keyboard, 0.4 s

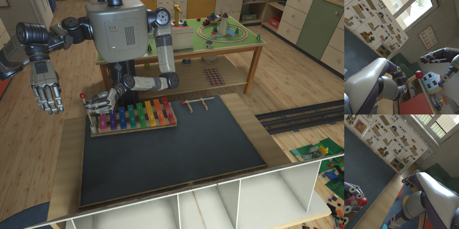R -397 469 610, 0 100 0, 38 0 -93, 96, tips 15 -12 123, 21 106 124, 4 106 125, -13 107 122, -28 104 102. L -339 553 678, -87 -1 -49, -49 -1 87, 3, tips 15 -37 123, 23 -55 125, 6 -55 125, -10 -43 56, -22 -42 51. Base. Camera 720, 0 66 75, 100 0 0

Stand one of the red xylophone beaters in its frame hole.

L> f10 w1 x3
